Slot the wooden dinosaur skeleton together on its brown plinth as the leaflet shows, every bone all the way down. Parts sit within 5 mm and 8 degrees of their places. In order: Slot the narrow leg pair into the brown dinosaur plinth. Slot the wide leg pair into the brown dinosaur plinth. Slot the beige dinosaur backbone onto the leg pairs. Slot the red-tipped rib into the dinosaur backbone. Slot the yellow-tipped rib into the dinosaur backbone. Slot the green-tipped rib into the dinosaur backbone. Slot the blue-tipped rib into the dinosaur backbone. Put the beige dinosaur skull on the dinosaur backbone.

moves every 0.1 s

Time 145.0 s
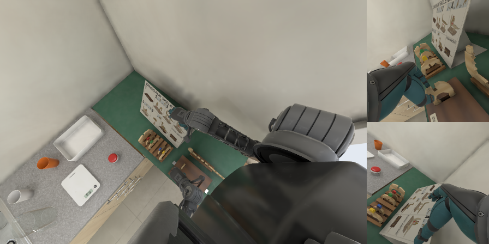C571 R495663303500600500424500565096t515488623i521606624m504606625r487607622e594643257 L494716241502600504578501438011t515471624i515435625m507456568r490460563e475644143

Lm500500502
Lm500500502
Lm500500502
L500499500m500500502
L500493500m500500502e496500500
L499485500m499500502e495499499
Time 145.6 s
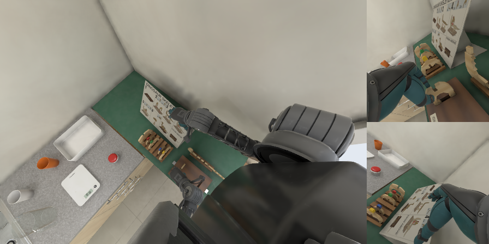C571 R495663303500600500424500565096t515488623i521606624m504606625r487607622e594643257 L494715241502600504578501438011t515472624i515435625m507457572r490460566e474644143

L496478503m499500502
L491475507
L480475516499500501500
L469477525
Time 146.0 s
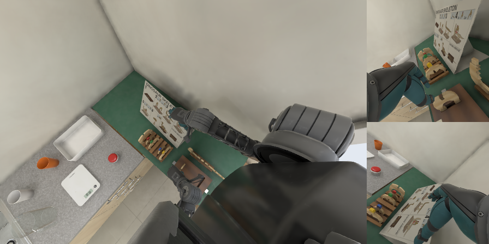C571 R495663303500600500424500565096t515488623i521606624m504606625r487607622e594643257 L490705244502600503578501438011t515472624i515435625m506457574r490460566e472643143

L463482533e483504522
L460488535499501500500e481504527
L458495537e483504529
L459499537e484503530
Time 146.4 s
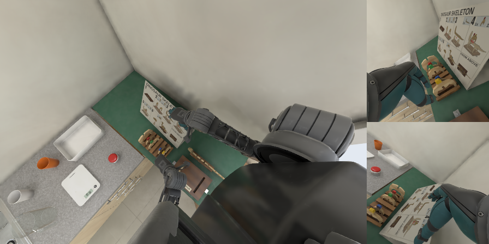C571 R495663303500600500424500565096t515488623i521606624m504606625r487607622e594643257 L473700259502600502578500437011t515472624i515435625m506457574r490460566e465645154

L459501537500500501500e484501531
L459503536499500501500
L459505536
L459506537500501500500
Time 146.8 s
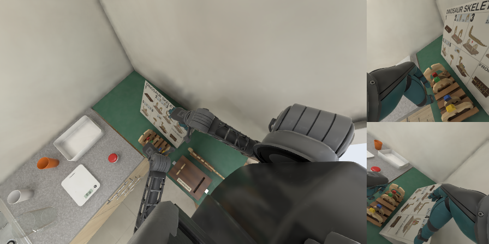C571 R495663303500600500424500565096t515488623i521606624m504606625r487607622e594643257 L455702274501600501578500437011t515472624i515435625m506457574r490460566e459645168

L459506537e485494535
L460507537500501501500e485492537
L462507534499500501500
L468508529
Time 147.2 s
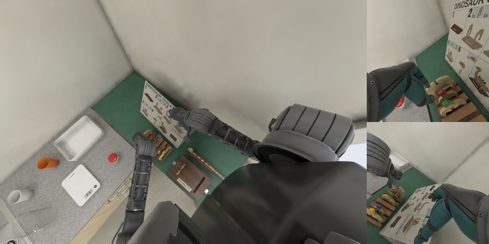C571 R494663303500600500424500565096t515488623i521606624m504606625r487607622e594643257 L440704288500600500577500436011t515472624i515435625m506457574r490460566e453643184

L479509520
L489510510
L496507504
hold
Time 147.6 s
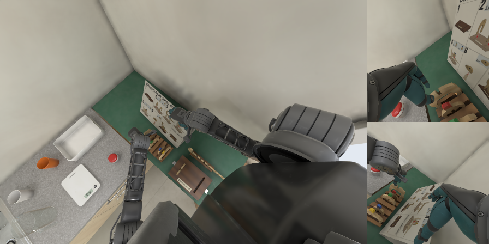C571 R495663303500600500424500565096t515488623i521606624m504606625r487607622e594643257 L432708296500600499577499436011t515472624i515435625m506457574r490460566e453641191

hold
hold
hold
hold
L500507499
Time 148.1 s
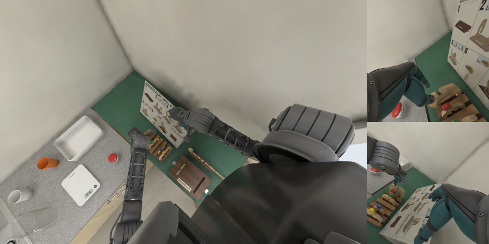C571 R495663303500600500424500565096t515488623i521606624m504606625r487607622e594643257 L432709296500600500577500436011t515472624i515435625m506457574r490460566e453641191

L500513499
L500515499
L500513500
L500512500
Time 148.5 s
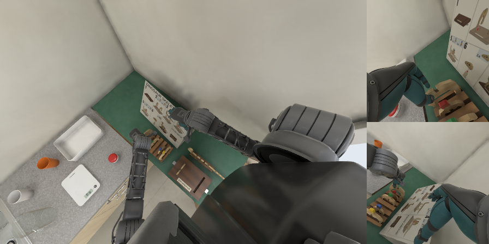C571 R495663303500600500424500565096t515488623i521606624m504606625r487607622e594643257 L432715296500600500577500436011t515472624i515435625m506457574r490460566e454641192

L500510500
L500506500
L500502500
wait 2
Lt500495500i500505500
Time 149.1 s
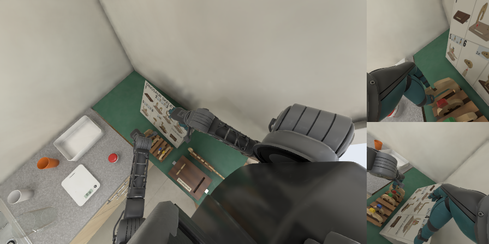C571 R495663303500600500424500565096t515488623i521606624m504606625r487607622e594643257 L432717296500600500577500436011t515472624i515435625m506457574r490460566e455641193

hold
Lt500495500i500505500
Lt500495500i500505500
Lt500495500i501505500
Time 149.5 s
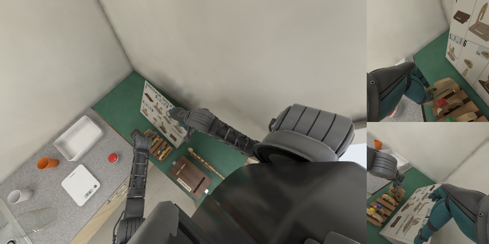C571 R495663303500600500424500565096t515488623i521606624m504606625r487607622e594643257 L432717296500600500577500436002t515466625i516441626m506457574r490460566e455641193

Lt500495500i501506500
Lt500499500i500502500
Lt501495498i501506498m500500499r500500499
Lt501492497i501508497m501500497r500500497
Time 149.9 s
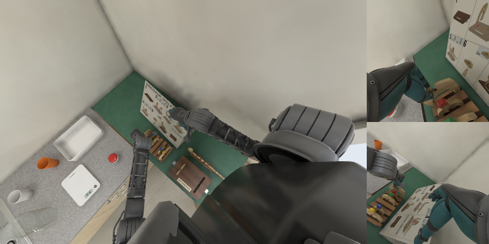C571 R495663303500600500424500565096t515488623i521606624m504606625r487607622e594643257 L431717296500600500577500436000t515464625i516444626m506457573r490460565e455641193

Li501507497
Lt500491497i501508497m500500497r500500497
Lm500500497r500500497
Lm500500497
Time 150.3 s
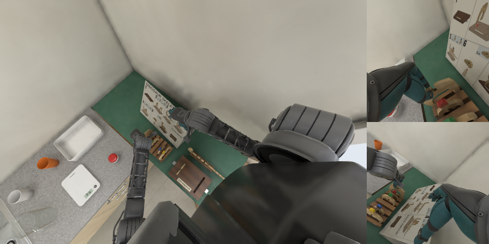C571 R495663303500600500424500565096t515488623i521606624m504606625r487607622e594643257 L432717296500600500577500436000t515463624i516444625m506456569r490460561e455641193

Lt501492498m500500497r500500497
hold
L500496500m500500497r500499498
L500489500
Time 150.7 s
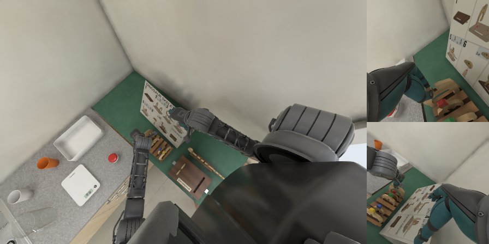C571 R495663303500600500424500565096t515488623i521606624m504606625r487607622e594643257 L432716296500600500577500436000t515463624i516444625m506456566r490459558e455641192

L500479499
L501468499m500499499r500499499e491499491
L506460496e490499488
L513456490e493501485
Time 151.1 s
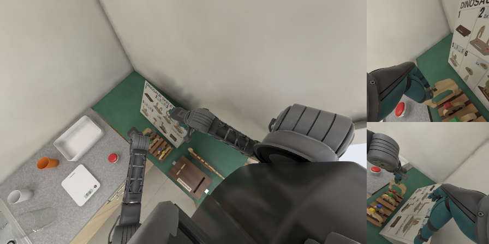C571 R494663303500600500424500565096t515488623i521606624m504606625r487607622e594643257 L433701294500600500577500436000t515463624i516444625m507455565r490458557e452641188

L522457483499500501500e498503481
L528462477
L533469473
L536476470499499500500
